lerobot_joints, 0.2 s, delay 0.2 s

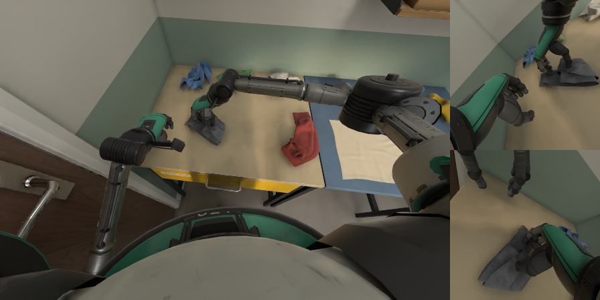R joints 72 29 -89 89 67 -48 5, 496 15 833, -4 -7 -100, 53 84 -8, 45, tips 15 17 125, 21 77 126, 4 77 125, -13 77 122, -28 80 110. L joints -11 13 -14 136 -3 -66 15, 419 142 883, 26 -3 -97, -96 10 -26, 41, tips 15 -19 124, 21 -75 125, 4 -75 125, -13 -75 122, -28 -77 109. Torso joints 285. Base. Head -8 57. Camera 103 -9 1321, 46 -7 -88, -13 -99 1
{"right_j1.pos": 71.8, "right_j2.pos": 29.1, "right_j3.pos": -88.5, "right_j4.pos": 89.1, "right_j5.pos": 67.2, "right_j6.pos": -47.6, "right_j7.pos": 4.7, "right_grip.pos": 47, "right_thumb_x.pos": 14.6, "right_thumb_y.pos": 16.8, "right_thumb_z.pos": 124.7, "right_index_x.pos": 20.8, "right_index_y.pos": 76.9, "right_index_z.pos": 125.6, "right_middle_x.pos": 4.0, "right_middle_y.pos": 77.2, "right_middle_z.pos": 125.3, "right_ring_x.pos": -12.7, "right_ring_y.pos": 77.4, "right_ring_z.pos": 121.7, "right_little_x.pos": -27.6, "right_little_y.pos": 79.8, "right_little_z.pos": 109.6, "left_j1.pos": -11.2, "left_j2.pos": 13.2, "left_j3.pos": -13.9, "left_j4.pos": 135.9, "left_j5.pos": -3.4, "left_j6.pos": -66.2, "left_j7.pos": 15.0, "left_grip.pos": 43, "left_thumb_x.pos": 14.8, "left_thumb_y.pos": -19.0, "left_thumb_z.pos": 124.2, "left_index_x.pos": 21.1, "left_index_y.pos": -75.0, "left_index_z.pos": 125.3, "left_middle_x.pos": 3.9, "left_middle_y.pos": -75.1, "left_middle_z.pos": 125.0, "left_ring_x.pos": -12.9, "left_ring_y.pos": -75.5, "left_ring_z.pos": 121.6, "left_little_x.pos": -27.7, "left_little_y.pos": -77.3, "left_little_z.pos": 109.2, "t1.pos": 285.4, "forward.pos": 0.0, "left.pos": 0.0, "turn_left.pos": 0.0, "pan.pos": -7.5, "tilt.pos": 57.4}

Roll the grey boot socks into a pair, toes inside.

{"right_j1.pos": 71.1, "right_j2.pos": 42.2, "right_j3.pos": -86.9, "right_j4.pos": 103.1, "right_j5.pos": 66.3, "right_j6.pos": -40.9, "right_j7.pos": 6.1, "right_grip.pos": 63, "right_thumb_x.pos": 15.0, "right_thumb_y.pos": 7.4, "right_thumb_z.pos": 124.7, "right_index_x.pos": 20.9, "right_index_y.pos": 86.2, "right_index_z.pos": 125.7, "right_middle_x.pos": 4.0, "right_middle_y.pos": 86.4, "right_middle_z.pos": 125.3, "right_ring_x.pos": -12.7, "right_ring_y.pos": 86.9, "right_ring_z.pos": 121.7, "right_little_x.pos": -27.2, "right_little_y.pos": 87.7, "right_little_z.pos": 109.1, "left_j1.pos": -11.2, "left_j2.pos": 13.2, "left_j3.pos": -13.9, "left_j4.pos": 135.8, "left_j5.pos": -3.5, "left_j6.pos": -66.2, "left_j7.pos": 15.0, "left_grip.pos": 43, "left_thumb_x.pos": 15.0, "left_thumb_y.pos": -19.3, "left_thumb_z.pos": 124.3, "left_index_x.pos": 21.0, "left_index_y.pos": -75.0, "left_index_z.pos": 125.3, "left_middle_x.pos": 3.9, "left_middle_y.pos": -75.1, "left_middle_z.pos": 124.9, "left_ring_x.pos": -12.8, "left_ring_y.pos": -75.6, "left_ring_z.pos": 121.6, "left_little_x.pos": -27.7, "left_little_y.pos": -76.7, "left_little_z.pos": 109.2, "t1.pos": 285.8, "forward.pos": 0.0, "left.pos": -0.1, "turn_left.pos": 0.0, "pan.pos": -7.5, "tilt.pos": 57.4}
